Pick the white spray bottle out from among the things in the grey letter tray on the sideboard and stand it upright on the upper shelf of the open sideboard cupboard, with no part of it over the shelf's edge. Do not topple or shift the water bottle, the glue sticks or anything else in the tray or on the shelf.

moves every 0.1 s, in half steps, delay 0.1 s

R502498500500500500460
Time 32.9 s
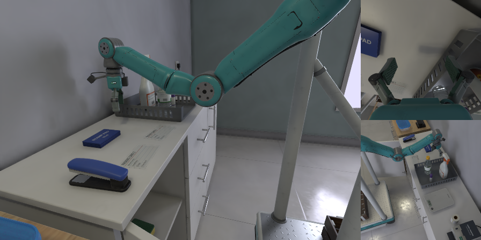C520 R434555445496600501487498599096

R500498500500498502460
R496498500502496506460
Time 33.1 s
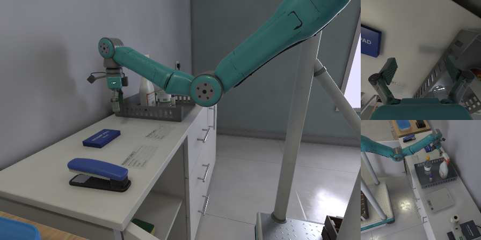C520 R434555445496600501487498599096

R492498502504490510460
R486498504506484516460
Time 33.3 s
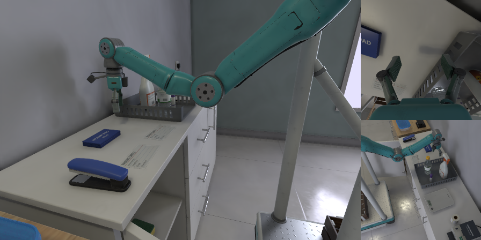C520 R433556445492600502483496599063

R482496506510480520500
R482492508512476522500
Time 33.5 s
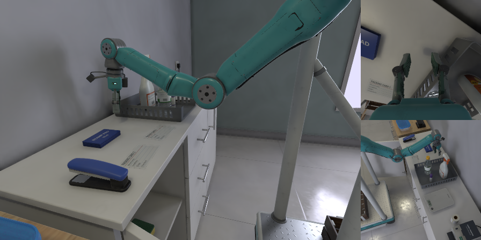C520 R431556446486599504478493597042

R484490510512474522500
R488484512514474522500
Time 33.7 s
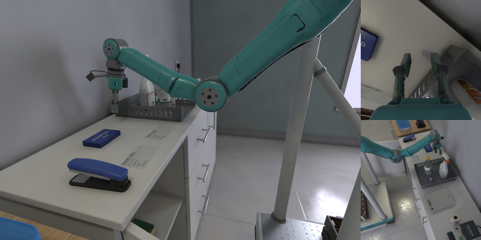C520 R429555447477597507470486594042

R492480512514472520500
R498476512516470518500
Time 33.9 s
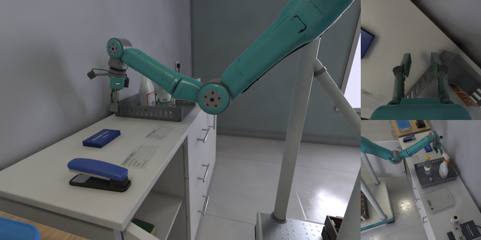C520 R428553448469595509462479590042

R502470512516470516500
R506466514516470512500
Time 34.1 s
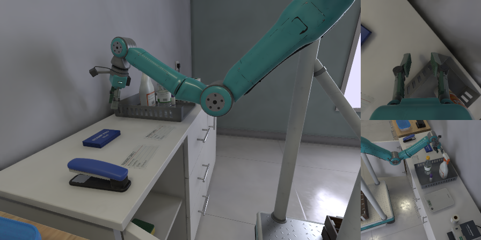C520 R427551450462592511453471583042

R512462516518470510500
R516458516520470510500
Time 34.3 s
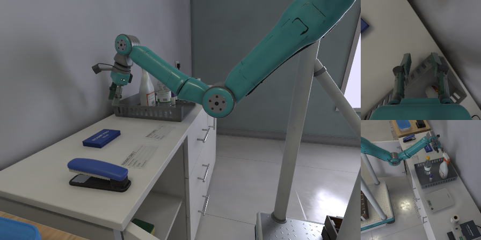C520 R428547451457589512445463575042

R520456516520470508500
R524452516520470506500
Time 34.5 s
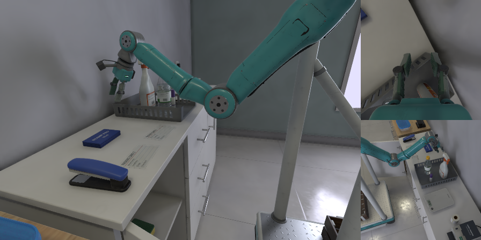C520 R430542453452587514438456565042

R526450518520470504500
R528450518520470504500
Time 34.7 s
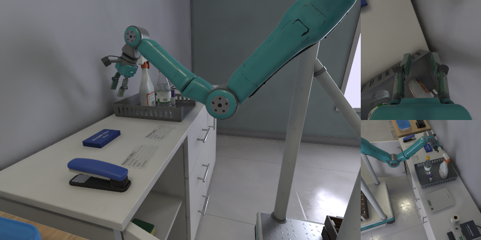C520 R432537455449584515432450554042

R528450516520470504500
R530450516522470502500
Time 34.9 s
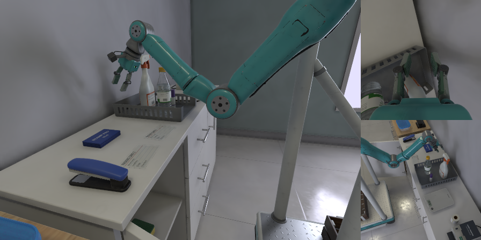C520 R435532457446583515428445541042

R530450516522470502500
R532452516522472504500
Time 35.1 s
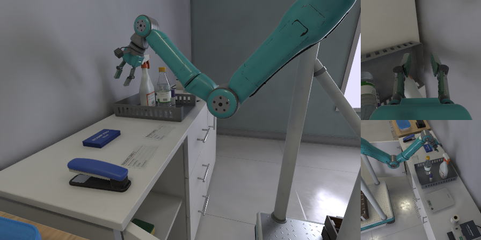C520 R439526459443581515424441528042

R532454516524472504500
R532456516524472502500
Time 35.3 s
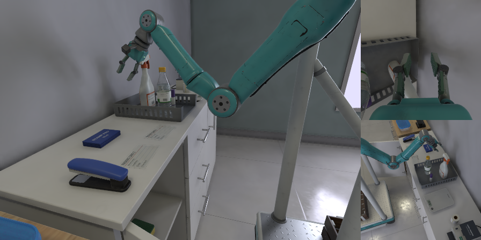C520 R442521461440579516423438514042

R532458518524472502500
R532460518524472504500
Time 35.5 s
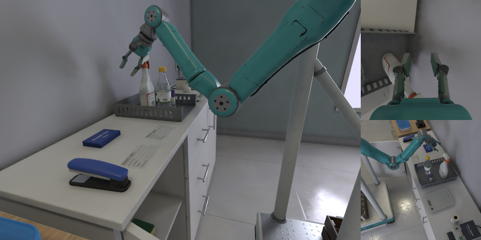C520 R446517463438577517422437500042

R534464518524474504500
R534468520526476502500
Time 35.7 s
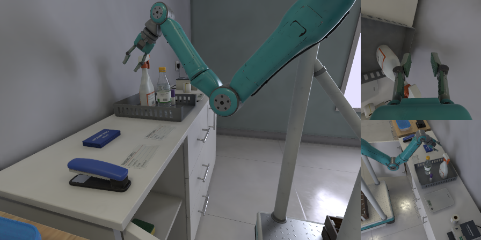C520 R449513465435574517424436485042

R532472520526474502500
R532476520526474504500
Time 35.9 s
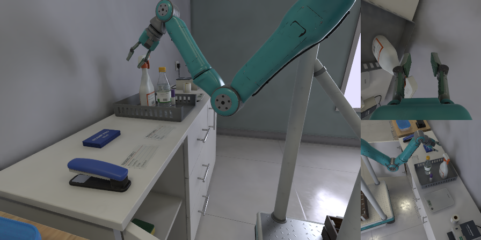C520 R453509467433572518427438472042

R532480522528476504500
R532484524528476504500
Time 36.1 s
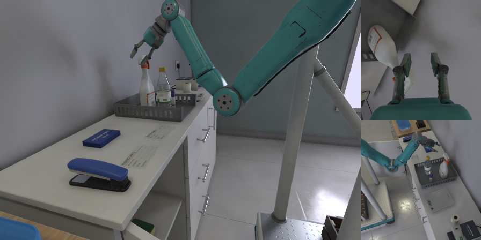C520 R456507469430569518431441458042

R532488526528476506500
R530494528528478506500
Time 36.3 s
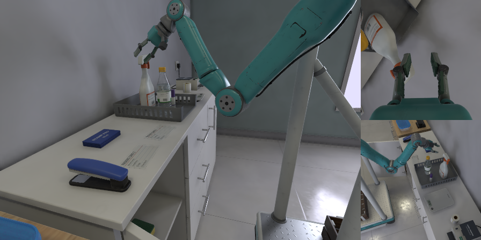C520 R459506472427566519437445446042

R528500530528478504500
R528502530530478504500
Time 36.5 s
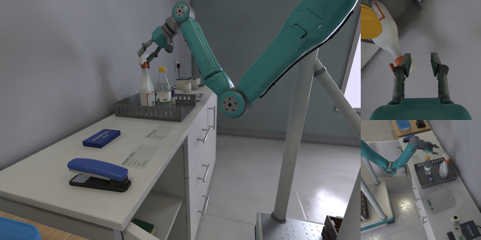C520 R462506475424562519443450435042

R526506528530480506500
R524510530530480506500
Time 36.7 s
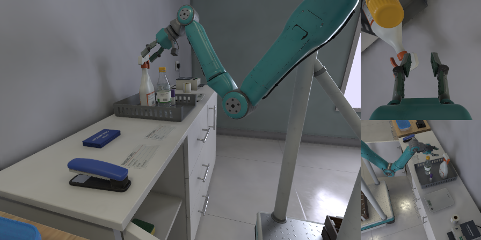C520 R465506479421559520449458425042

R522512532532480506500
R520514530532482506500
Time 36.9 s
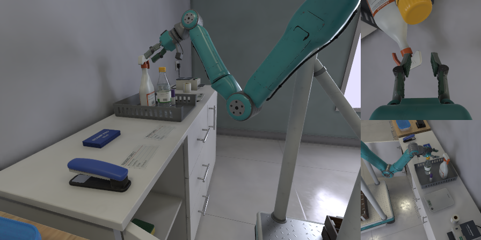C520 R468508482419555520456466417042

R516516530532482506500
R514520530532482506500
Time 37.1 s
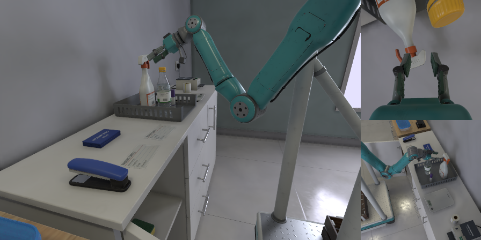C520 R470510486416550521463476410042

R512518528530486506500
R508516524528488506500
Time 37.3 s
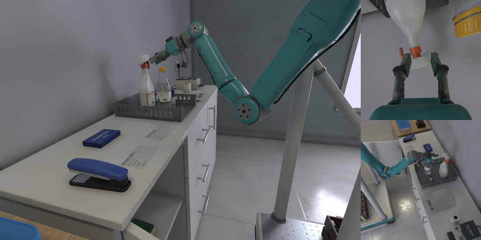C520 R471512489414546521470486406042

R504512516522490504500
R504508512514494502500
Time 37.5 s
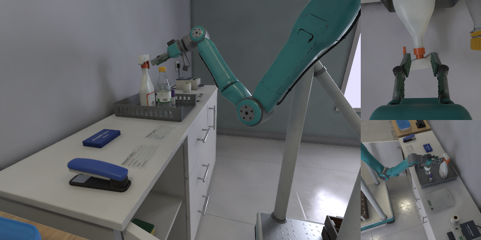C520 R471514492412542521474495403042

R504502506508498502500
hold
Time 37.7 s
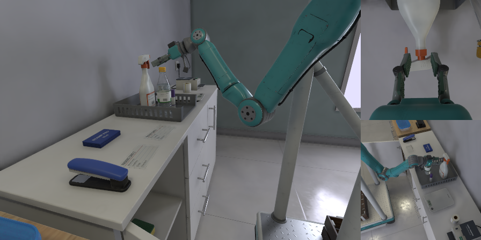C520 R472515493411541522476499403042

R502496498500500500500
hold
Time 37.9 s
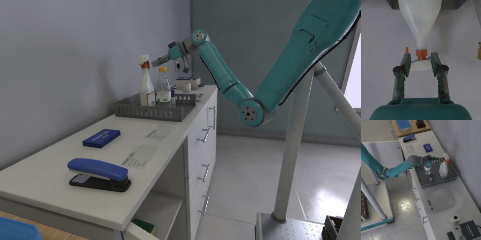C520 R472515493411540522476500403042

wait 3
R502496498
R502494498
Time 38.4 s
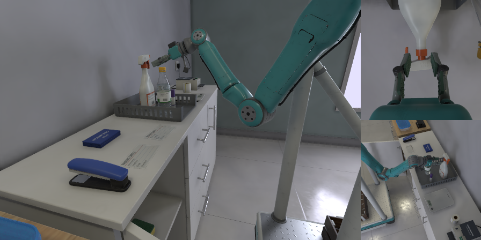C520 R472515493411540522476500403042

hold
hold
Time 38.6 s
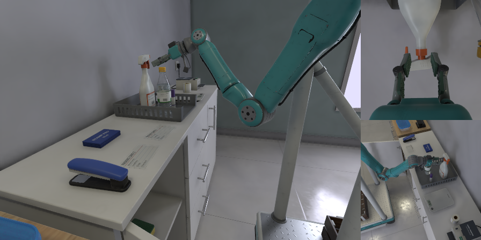C520 R472515493411540522476500403042

R500498498
R492502500
R484506502
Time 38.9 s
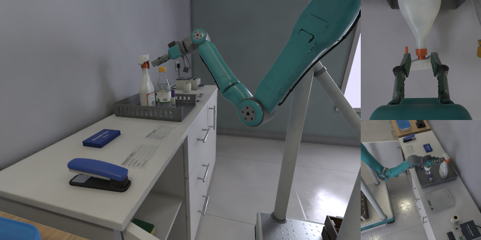C520 R472515493411540522476500403042

R472510504
R462514506
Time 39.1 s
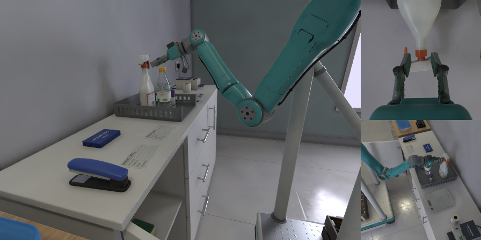C520 R470516493411540522476500403042

R462514508
R468512506
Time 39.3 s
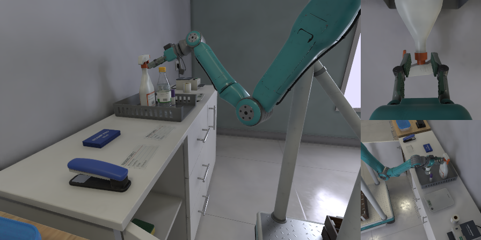C520 R465517494411541522476500403042

R472510506
R474510506
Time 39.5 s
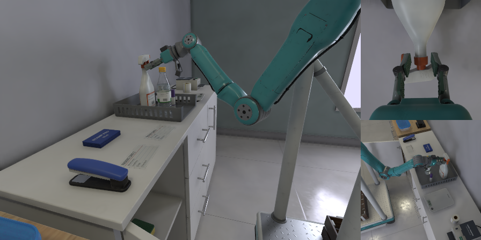C520 R461519495411541522476500403042

R476510504
R482508502
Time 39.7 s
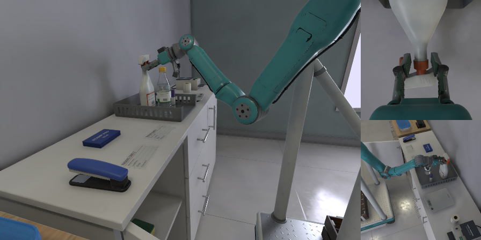C520 R458520496411541522476500403042

R492502502
hold
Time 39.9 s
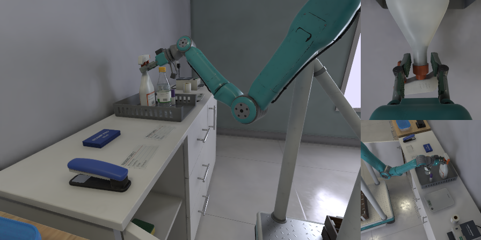C520 R456522496411541522476500403042

hold
R502496498500500500460
R502498498500500500460
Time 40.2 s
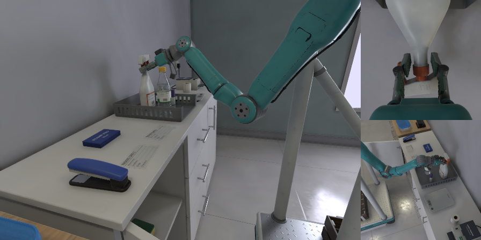C520 R455522497411541522476500403042

R500498498500500500460
hold
R502496500
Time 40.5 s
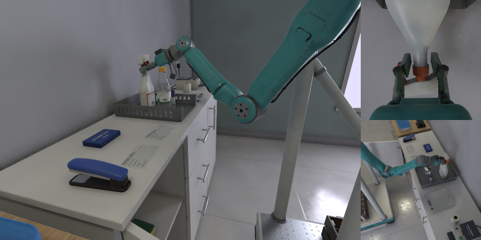C520 R455522496411541522476500403041

R502496500500500500468
hold
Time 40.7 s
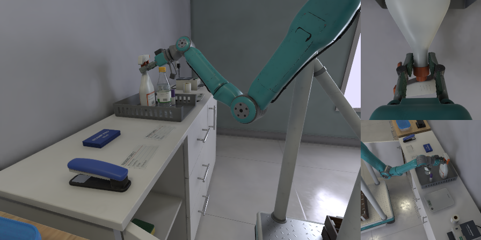C520 R455522497411541522476500403031

R502496498
hold
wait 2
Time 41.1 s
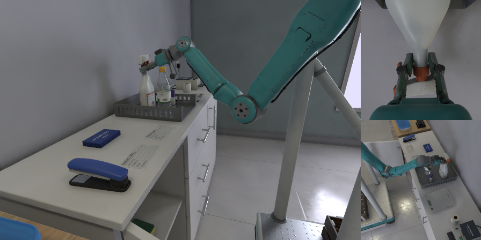C520 R455522497411541522476500403031

hold
R504484498
R504470500
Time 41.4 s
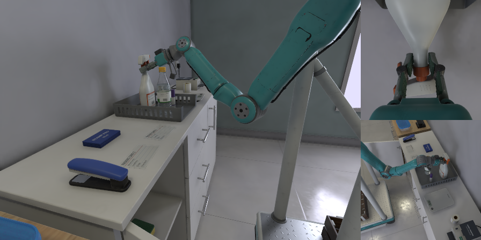C520 R455522497411541522476500403031

R508448502502498502500
R516430504
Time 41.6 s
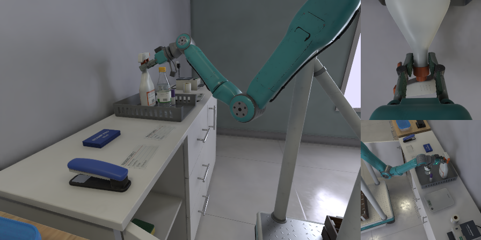C520 R456518497411541521476500403031

R524426506500498502500
R526430506500496500500
